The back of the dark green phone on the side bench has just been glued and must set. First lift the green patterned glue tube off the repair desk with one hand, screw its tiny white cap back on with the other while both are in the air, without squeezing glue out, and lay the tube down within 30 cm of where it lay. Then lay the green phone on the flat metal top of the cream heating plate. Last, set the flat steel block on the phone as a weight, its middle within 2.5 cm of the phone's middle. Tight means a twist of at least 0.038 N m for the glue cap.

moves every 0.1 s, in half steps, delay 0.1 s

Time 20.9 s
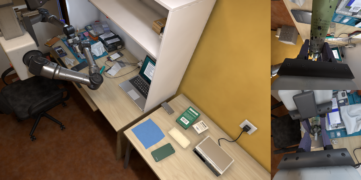C550 R407784583456570556579500562034e455769482 L402793588539579452579499562039e317755656

R510486489
R516478476499498498500 L496502505503500501500
R525472459497494495500 L490508511508500505500
R532472436494488490500 L474520523518498510500e492480507
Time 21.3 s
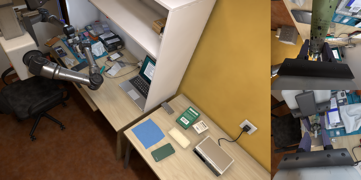C550 R409780579456571555578500562034e456765477 L402793589538580453579498562039e317755656

R539476418492484484500 L459532537528498516500
R543482397489478478500 L441544552540498523500
R545488384486472476500 L428552562548496529500
R546492379483470473500 L425556566551496530500
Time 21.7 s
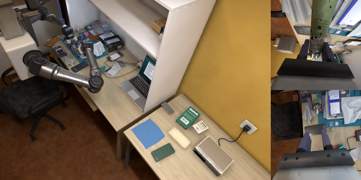C550 R417776561459579545569494572034e458757461 L392801597528592473578495562039e314750658

R548492375482468471500 L429558564550496528500
R549492372481468469500 L441560552542498524500
R549492372482468471500 L456560539532498518500
R548492375482468471500 L474556523518498510500
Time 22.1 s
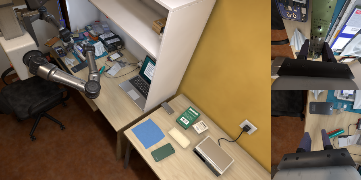C550 R427774535469591527550491586034e454747441 L379813609511599505578489561039e313751658

R549492377482468471500 L487550510508498505500e506518494
R549490377482468471500 L498538504504500502500
R552490377482470471500 L500528500
R547492388483472473500 L500516500
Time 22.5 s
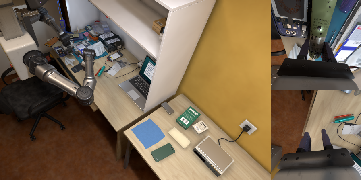C550 R437772510484598511528493596034e444739421 L376822611507599511578488561039e313755657

R538494405486476476500 L500510500
R529494431490482483500
R520496455493488488500
R510498478 L500498500
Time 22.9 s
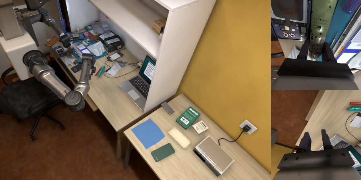C550 R444771492498600502513499599034e435733410 L376824611507599511578488561039e314755657

hold
hold
R501500502
hold
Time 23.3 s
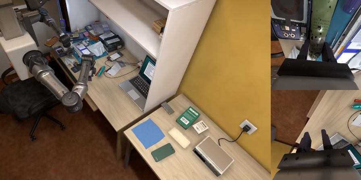C550 R445771490500600501511500599034e435733409 L376824611507599511578488561039e313755657

hold
L500500500500500500514
hold
hold
hold
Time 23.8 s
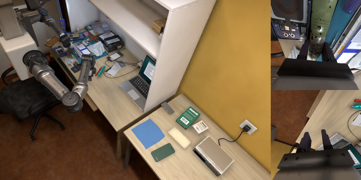C550 R445771490500600500511500599034e435733409 L376824611507599511578488561048e313755657

hold
hold
L500496500
L500488500
L500474500
